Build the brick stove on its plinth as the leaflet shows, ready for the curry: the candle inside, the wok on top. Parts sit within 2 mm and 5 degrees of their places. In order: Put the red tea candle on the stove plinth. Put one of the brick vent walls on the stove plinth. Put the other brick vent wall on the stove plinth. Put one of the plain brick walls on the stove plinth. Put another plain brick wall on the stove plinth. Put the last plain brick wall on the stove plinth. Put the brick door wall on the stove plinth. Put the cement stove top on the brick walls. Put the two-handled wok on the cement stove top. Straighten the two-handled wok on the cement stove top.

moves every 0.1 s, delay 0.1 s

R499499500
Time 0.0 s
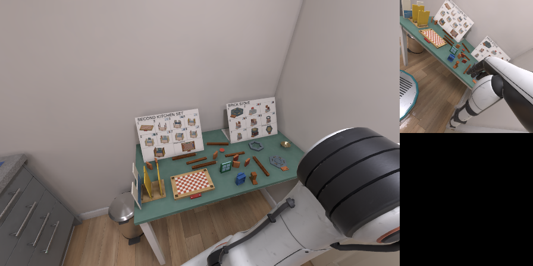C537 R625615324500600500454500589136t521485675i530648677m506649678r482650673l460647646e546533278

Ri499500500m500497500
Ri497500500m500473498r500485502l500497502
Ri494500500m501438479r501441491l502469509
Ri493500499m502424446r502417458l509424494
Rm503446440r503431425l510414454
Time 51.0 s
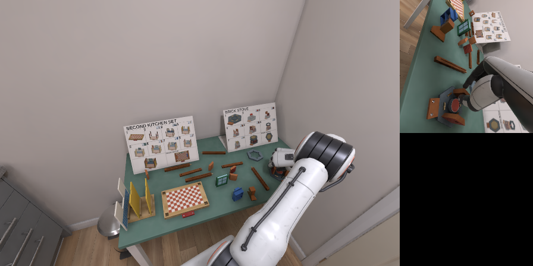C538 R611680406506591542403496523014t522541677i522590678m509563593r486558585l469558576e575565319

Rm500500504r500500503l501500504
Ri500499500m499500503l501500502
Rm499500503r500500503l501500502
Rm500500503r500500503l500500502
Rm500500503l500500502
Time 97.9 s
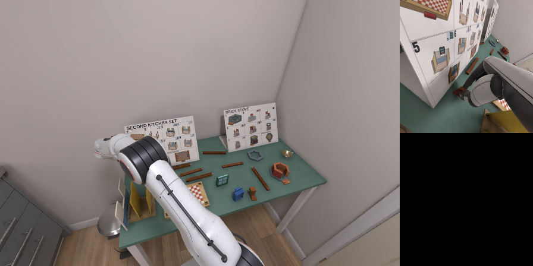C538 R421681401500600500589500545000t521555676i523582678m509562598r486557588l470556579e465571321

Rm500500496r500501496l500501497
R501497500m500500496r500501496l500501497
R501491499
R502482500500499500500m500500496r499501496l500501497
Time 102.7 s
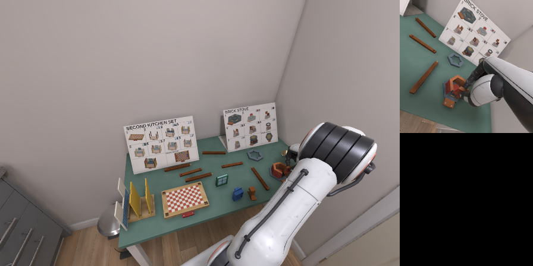C538 R625665397499600505478495597000t521554676i523582678m509564589r486560580l469559572e567551308

hold
hold
R498499499
R497499499
R497499500
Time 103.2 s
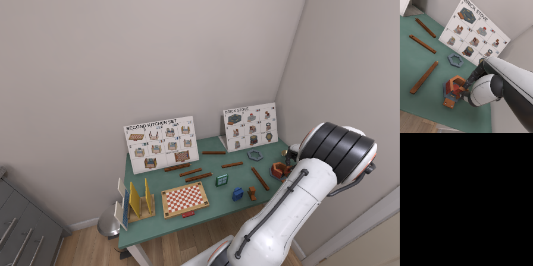C538 R625665397499600505478495597000t521554676i523582678m509564589r486560580l469559572e567551308

hold
hold
R499508499499498499500
R499516498499497498500
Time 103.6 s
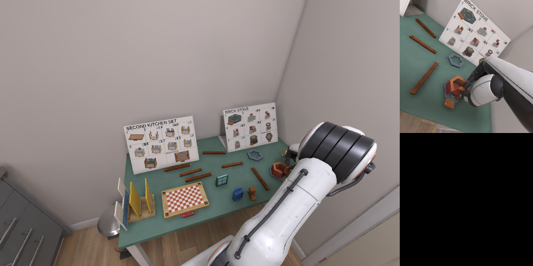C538 R625666397500600504477496597000t521554676i523582678m509564589r486560580l469559572e567551308

R499518499
R499513500500499499500
R499507500
hold
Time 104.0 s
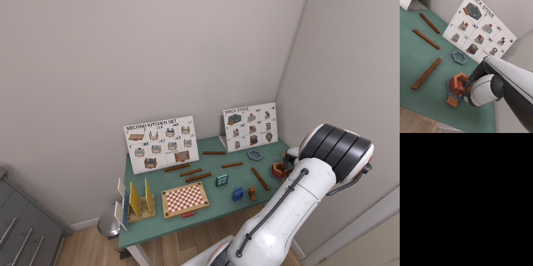C538 R625672397501600504475496597000t521554676i523582678m509564589r486560580l469559572e569553310

hold
R498503502
R497508504
R497510504500501500500
R498509503
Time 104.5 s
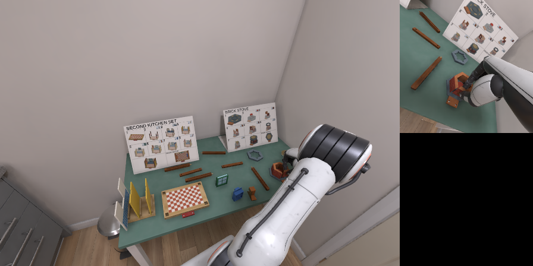C538 R624675398501600504475497597000t521554676i523582678m509564589r486560580l469559572e569555311

R499507501
R499505500
R499504500
R499504500
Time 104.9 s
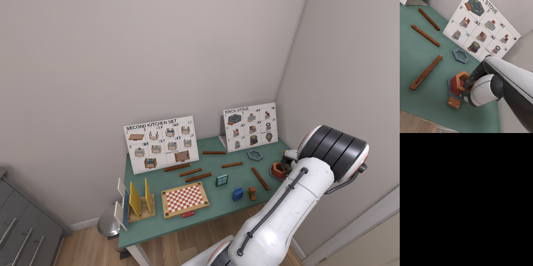C538 R624678399501600504476497597000t521554676i523582678m509564589r486560580l469559572e570556312

hold
R499500499
hold
hold
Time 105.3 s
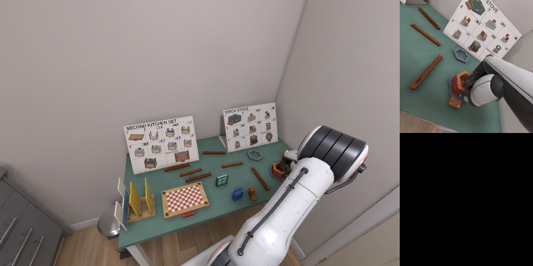C538 R624679399501600504476496597000t521554676i523582678m509564589r486560580l469559572e570556312

Rt501508498i501493498
Rt501500500i500499500
Rt500499500i500501500
Rt500498500i500501500
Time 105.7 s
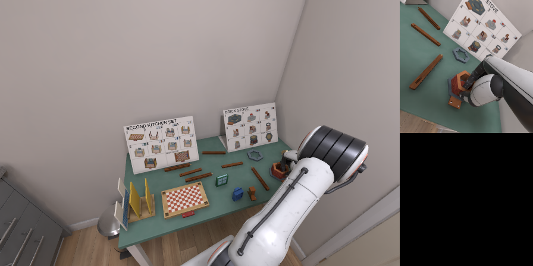C538 R624679399501600504476496597000t521553677i522583678m509564589r486560580l469559572e570556312

Rt500498500i500502500
Rt500498500i499503500
Rt501491500i499508500m500497504r500500504l501498504
Rt500491500m500499505r500498505l500498504
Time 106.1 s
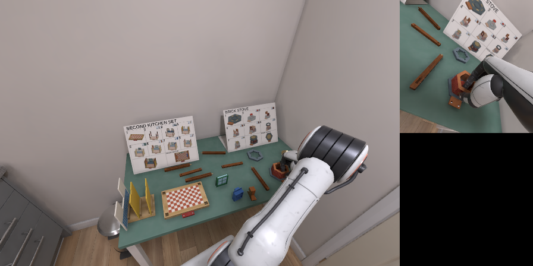C538 R624679399501600504476496597005t521549677i522587678m509564590r486560581l469559573e570556312

Rt500493500i499504500m500498511r500496506l501497508
Rm499501507r500498508l500499505
Ri500499500m499500504l501500505
Rm500500503r500501505l501500502
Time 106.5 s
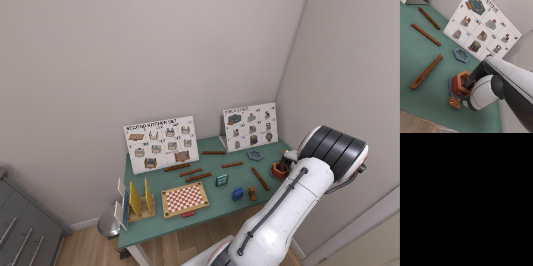C538 R624679399501600504476496597013t521542677i521591678m509562599r486557590l469557581e570556312

Rm500500503r500500503l501500502
Rm500500503r500500503l500500502
Rm500500503l500500502
Rm500500503r500500501l500499502
Rm500500503l501499501
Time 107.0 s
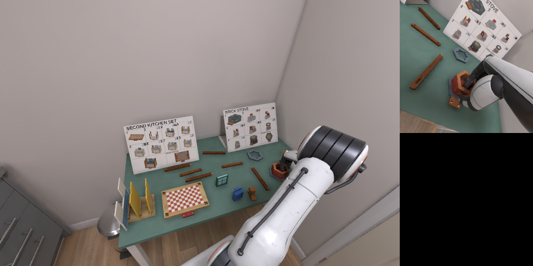C538 R624679399501600504476496597013t521542677i522591678m509562604r486557594l469556584e570556312

R500495500t500495500i499505500
R500488499t500489500i499511500
R498478503500501500500t500485500i499515500
R494469510499504501500t500483500i500517500
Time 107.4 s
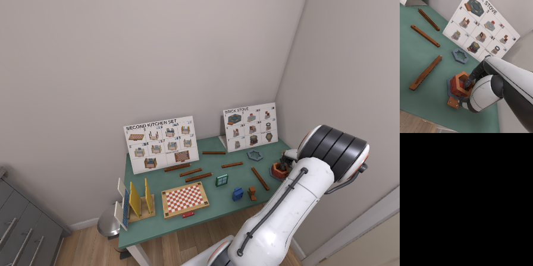C538 R623673400501600504477496597032t521529677i521604678m509562606r486557594l470556584e569554311

R489469520497509501500t500482500i500517500
R484480531496514501500t500482500i500517500
R481491538497516501500t500482500i500517500
R480497541498516500500t500483500i500517500
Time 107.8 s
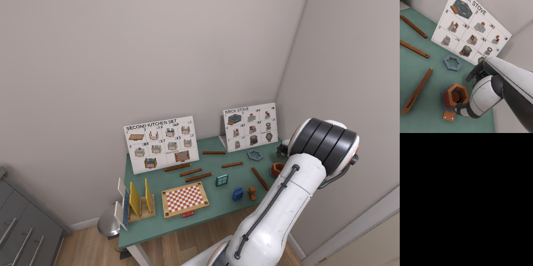C538 R618665411499600499495501600062t521510677i521624678m509562606r486557594l470556584e562551314

R479500540499516499500t500484500i500516500
R476502540500517498500
R475504537500516498500
R475506535501515498500t501499500
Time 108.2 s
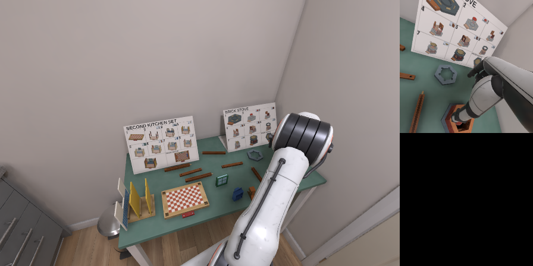C538 R608666428499600497520503598086t521494677i521640678m509562606r486557594l470556584e555553322

R476509533502514498500
R476512529503512498500
R478517525503510499500
R480523522503509499500
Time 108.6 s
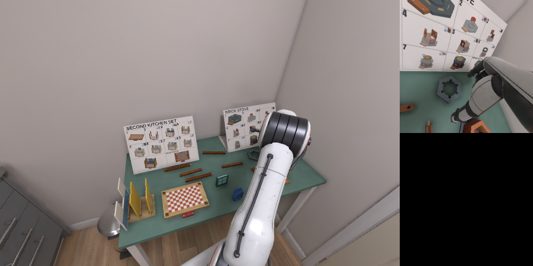C538 R599672442499600499539501592086t522493677i521640678m509562606r486557594l470556584e550556329

R486525515502507499500
R493521506
R498513500501501499500
hold
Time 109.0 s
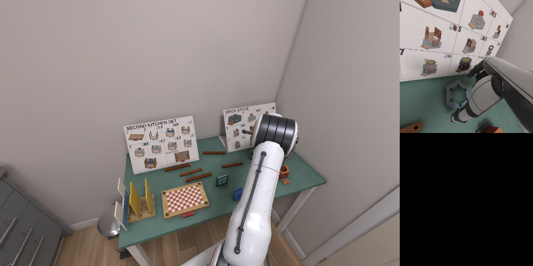C538 R595681446500600501545499589086t522493677i521640678m509562606r486557594l470556584e549561334

hold
hold
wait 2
R501499498
hold
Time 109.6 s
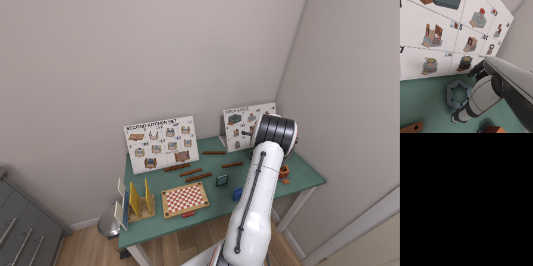C538 R595681446500600501545499589086t522493677i521640678m509562606r486557594l470556584e549561334

R500499498
hold
hold
R499506499
R498513499
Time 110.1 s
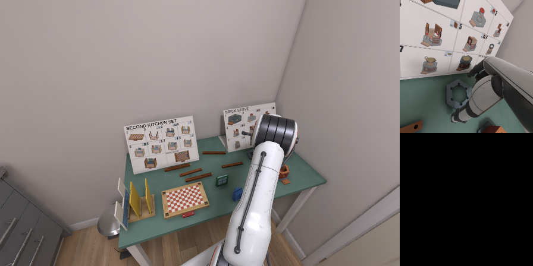C538 R595681446500600501545499589086t522493677i521640678m509562606r486557594l470556584e549561334

R498515499
R499510499
R500506498
R500504499
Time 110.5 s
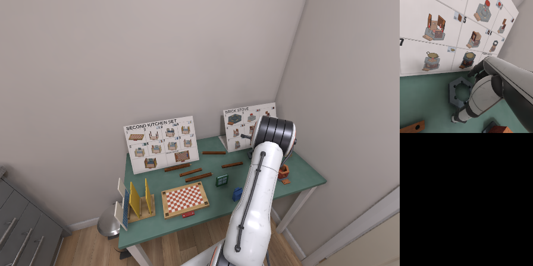C538 R595687446500600501545499589086t522493677i521640678m509562606r486557594l470556584e550563336

hold
R499500499
hold
hold
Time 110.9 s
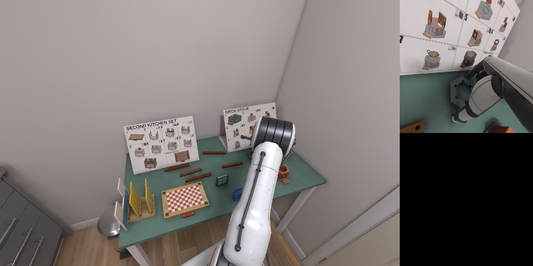C538 R595689446500600501545499589086t522493677i521640678m509562606r486557594l470556584e550564337

Rt500502500i501499500
Rt500507500i501493500
Rt500511500i500490500
Rt500510499i500490499
Rt500510499i500490499
Rt500509500i500490500
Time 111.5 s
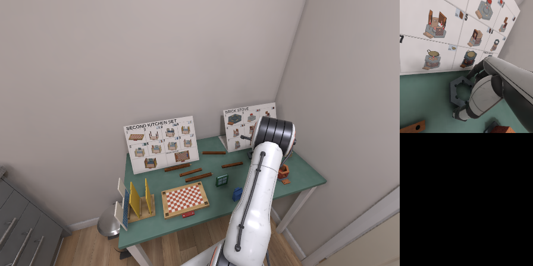C538 R595689446500600501545499589068t522506677i522627678m509562606r486557594l470556584e550564337

Rt500504500i500496500m500500499r500500499
Rt500508501i500493501m500500496r500500496l500501497
Rt500513500i501487500m500499495l501500496
Rt500514500m500500495r500500496l501501496
Rt500516500i501484500m500500495r500500496l501501496
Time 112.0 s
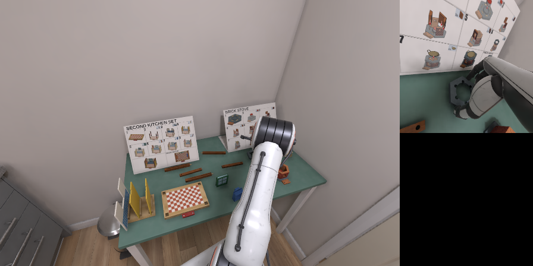C538 R595688446500600501545499589061t522510677i522623678m509561601r486557590l470556581e550564337

Rm500500496r500500496
Rm500500496r500501496l500501497
Rm500500496r500501496l500501497
Rm500500496r499501496l500501497
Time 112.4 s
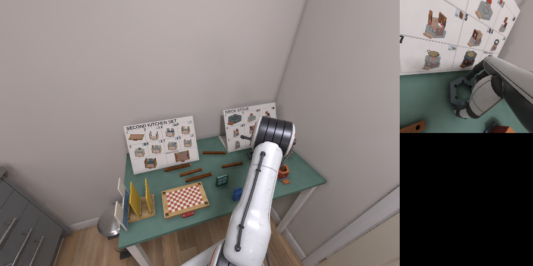C538 R595688446500600501545499589061t522510677i522623678m509562595r486558585l470558576e550564337

R500498499m500500496r499501496l500501497
R500491499
R500482498t501516499m500501497r500502497l500501498
R503468494500502500500
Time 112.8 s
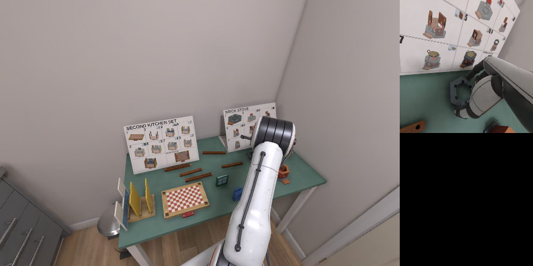C538 R595686445500600501545499589061t521510677i522623678m509562591r486559581l469559574e549562335

R508459487499503500500m500502498r500502498
R516460476499505500500
R522467467499507500500
R526477461499509500500
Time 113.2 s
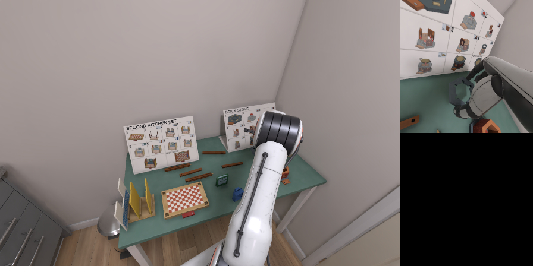C538 R600671438501600501550499586062t522511677i522623678m509564589r486561579l469559572e548552325

R529484458499510500500
R530490456499510500500
R530495456499509500500
R528502458499508500500
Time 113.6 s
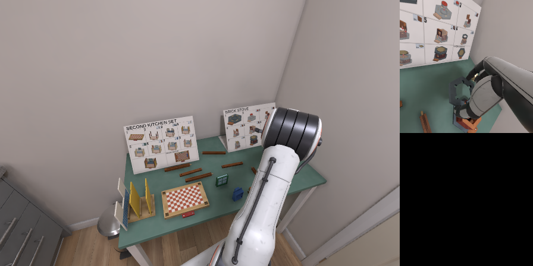C538 R613665421501600501562499578062t522511677i522623678m509564589r486561579l469559572e549546316

R524508463499507499500
R515512477499504499500
R505514491
R500510497
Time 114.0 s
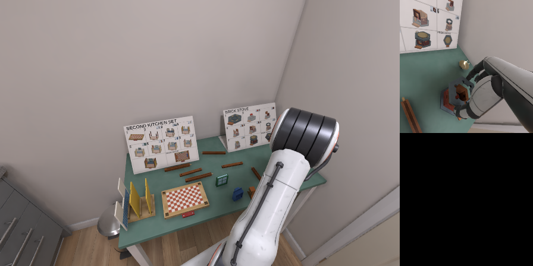C538 R622669408501600501568499573062t522511677i522623678m509564589r486561579l469559572e552545313

hold
hold
hold
hold
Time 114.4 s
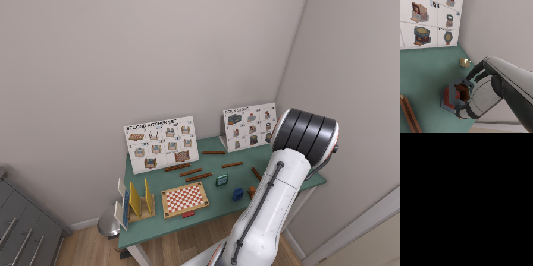C538 R622671408501600500568499573062t522511677i522623678m509564589r486561579l469559572e552546313

hold
R500499500
hold
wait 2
R497499499500500499500
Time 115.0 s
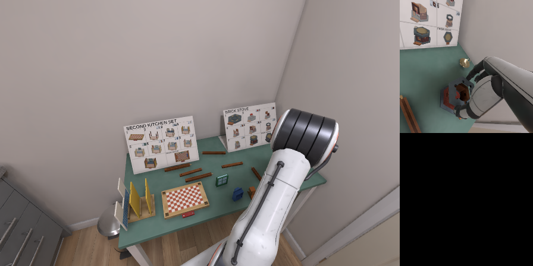C538 R622671408501600500568499573062t522511677i522623678m509564589r486561579l469559572e552546314

R496501499
R496503499500500499500
R498506499
R499506499
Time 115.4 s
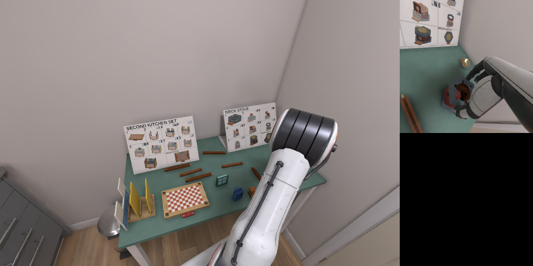C538 R621673408502600500568498573062t522511677i522623678m509564589r486561579l469559572e552546314

R500505499
R500504499
R499505500
hold
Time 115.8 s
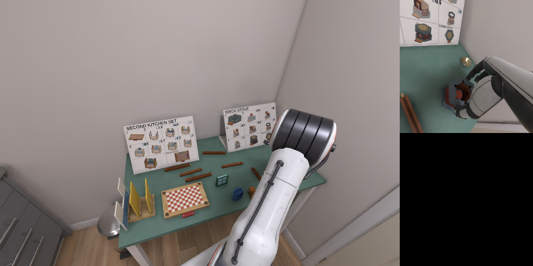C538 R621675408502600500568499573062t522511677i522623678m509564589r486561579l469559572e552547315

R499500499
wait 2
Rt501512500i501488500
Rt500504500i500496500
Rt500499500i500501500
Rt500499500i500501500
Rt500498500i500502500
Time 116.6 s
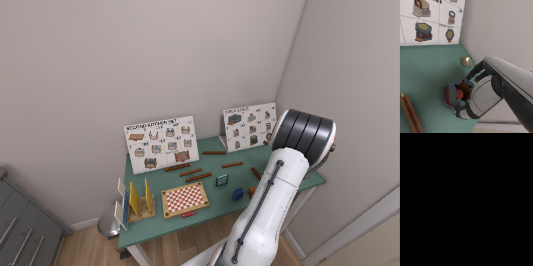C538 R621676408502600500568499573064t522509677i522625678m509564589r486561579l469559572e552547315

Rt500498500i500502500
Rt500493500i500505500m500499503r500499502l500499502
Rt500491500i500507500m500499508r500496504l500500504
Rt500493500i500505500m500499508r500498508l501497507
Rm500500509r500499506l500498504
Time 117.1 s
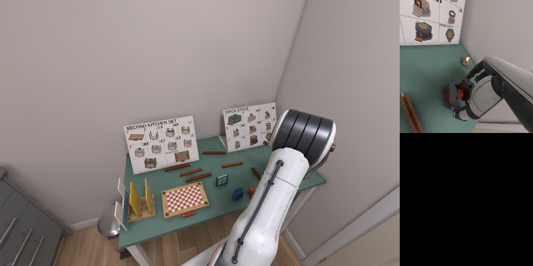C538 R621676408502600500568499573075t522501677i521632678m509563594r486558583l469559575e552547315

Rm500500508r500500504l501498506
Rm500499507r500500503l501499506
Rr500500503l501498504
Rr500500503l501500502
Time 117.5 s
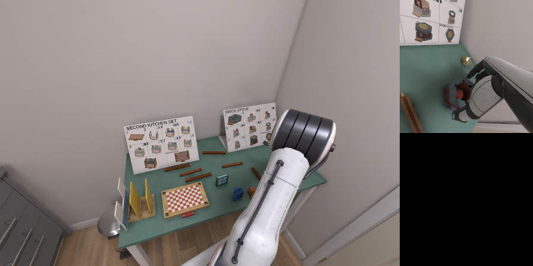C538 R621676408502600500568499573077t521499677i521633678m509562604r486557589l470556583e552547315

Rr500500503
R499498500t500503500i500498500m500500501r500500503l500500501
R499492499t500505501i500496501m499500500l500499500
R500483501500501500500t500502500i500499500m500500501
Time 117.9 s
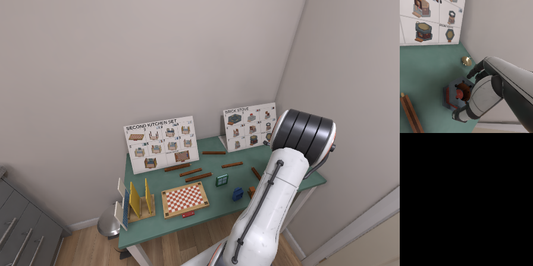C538 R621675408502600500568499573073t522502677i521631678m509562605r486557593l470555585e552547315

R505473508500504500500l501500500
R510468517500506501500
R517479529500507502500
R522494538500508502500
